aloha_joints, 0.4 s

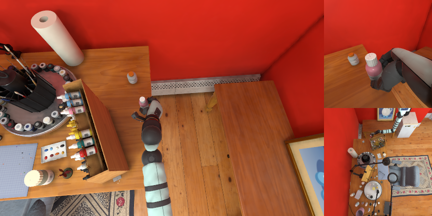R joints -6 2 97 8 -45 55, 558 56 91, 46 49 -74, 73 -69 0, 36, tips 14 20 125, 23 71 125, 5 71 126, -12 43 56, -28 40 51. Torso joints 323. Base. Camera 256 -5 813, 36 -3 -93, -8 -100 0
[-0.097, 0.028, 1.694, 0.144, -0.786, 0.954, 0.37, 0.014, 0.020, 0.125, 0.023, 0.071, 0.125, 0.005, 0.071, 0.126, -0.012, 0.043, 0.056, -0.028, 0.040, 0.051, 0.323, 0.000, 0.000, 0.000]

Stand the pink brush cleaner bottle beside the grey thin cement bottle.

[-0.153, 0.181, 1.464, 0.123, -0.710, 0.971, 0.22, 0.017, 0.034, 0.122, 0.023, 0.064, 0.124, 0.005, 0.065, 0.124, -0.012, 0.043, 0.056, -0.027, 0.040, 0.051, 0.323, 0.000, 0.000, 0.000]
